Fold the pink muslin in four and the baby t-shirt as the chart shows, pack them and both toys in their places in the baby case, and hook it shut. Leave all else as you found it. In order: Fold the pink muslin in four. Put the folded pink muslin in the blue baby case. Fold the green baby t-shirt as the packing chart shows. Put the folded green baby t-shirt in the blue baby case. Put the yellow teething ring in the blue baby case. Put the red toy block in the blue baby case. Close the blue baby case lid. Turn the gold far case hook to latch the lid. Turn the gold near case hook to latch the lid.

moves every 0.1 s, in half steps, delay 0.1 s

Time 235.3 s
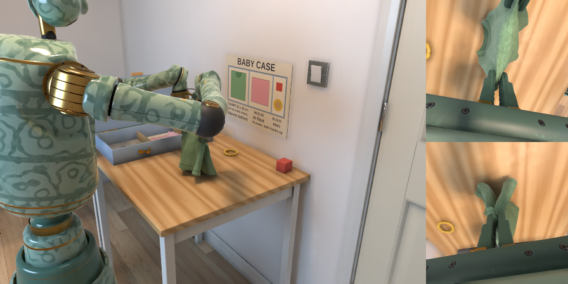C521 R494610536490598517422503437006e498563456 L476610559514598487422503438009e404574592

R512470504503494497500 L506468500501494497500
R509470501503494497500 L503472497502494499500
R504472501501492497500 L499472496502492499500e505488502
R502472499501488497500 L493474492503488497500
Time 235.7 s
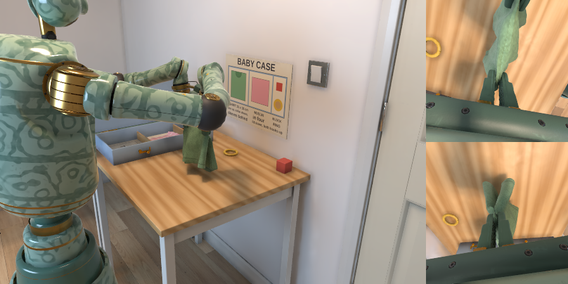C521 R497604537492598518425506434006e499559456 L478603559516598489425505434009e405570592

R501474497503484497500 L490474489503484497500
R501472497505480496500 L486472484503482497500
R499472496505478496500 L482472481503478497500
R497474497505474496500 L481474477505476496500
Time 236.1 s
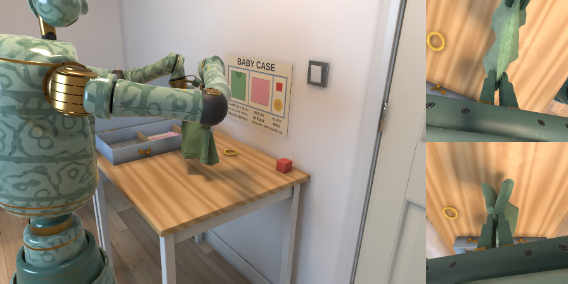C521 R497598537492598519434509426006e500556456 L476598557520598494433509426009e405566594

R497474497505472496500 L480476475505474496500
R497474497505472496500 L480474473505472496500
R496476495505470496500 L479474471505470496500
R494476496506470498500 L479476471506470498500
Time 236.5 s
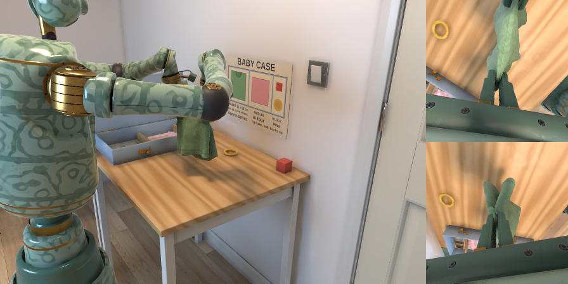C521 R497594537490597521447513416006e500553455 L472593552523597500447513416009e406561595

R492478496506470498500 L479478471506470498500
R493480498506472498500 L481478471506472498500e517458489
R493482498506474498500 L482480475506474498500e517462488
R491482499504476499500 L483484476504476499500
